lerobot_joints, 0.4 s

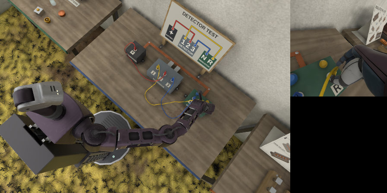R joints 67 48 -86 48 53 -44 84, 625 -454 114, 22 16 -96, 51 -86 -3, 15, tips 13 20 105, 13 59 106, 6 37 62, -8 34 55, -18 33 50. Torso joints 769. Base. Camera 179 -332 1204, 21 17 -96, 67 -74 1
{"j1.pos": 67.2, "j2.pos": 48.5, "j3.pos": -85.6, "j4.pos": 48.4, "j5.pos": 53.1, "j6.pos": -44.1, "j7.pos": 84.0, "grip.pos": 19, "thumb_x.pos": 12.9, "thumb_y.pos": 20.0, "thumb_z.pos": 104.6, "index_x.pos": 13.0, "index_y.pos": 59.2, "index_z.pos": 105.5, "middle_x.pos": 5.5, "middle_y.pos": 36.5, "middle_z.pos": 62.0, "ring_x.pos": -8.4, "ring_y.pos": 33.7, "ring_z.pos": 55.1, "little_x.pos": -18.2, "little_y.pos": 33.0, "little_z.pos": 49.6, "t1.pos": 769.0, "forward.pos": 0.0, "left.pos": 0.0, "turn_left.pos": 0.0}

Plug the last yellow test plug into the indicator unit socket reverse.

{"j1.pos": 73.2, "j2.pos": 63.2, "j3.pos": -86.1, "j4.pos": 69.6, "j5.pos": 53.0, "j6.pos": -53.1, "j7.pos": 86.3, "grip.pos": 18, "thumb_x.pos": 13.1, "thumb_y.pos": 19.4, "thumb_z.pos": 104.6, "index_x.pos": 13.0, "index_y.pos": 58.2, "index_z.pos": 105.5, "middle_x.pos": 5.5, "middle_y.pos": 36.7, "middle_z.pos": 61.3, "ring_x.pos": -8.4, "ring_y.pos": 33.8, "ring_z.pos": 55.8, "little_x.pos": -18.0, "little_y.pos": 33.3, "little_z.pos": 49.3, "t1.pos": 768.8, "forward.pos": 0.1, "left.pos": 0.0, "turn_left.pos": 0.0}
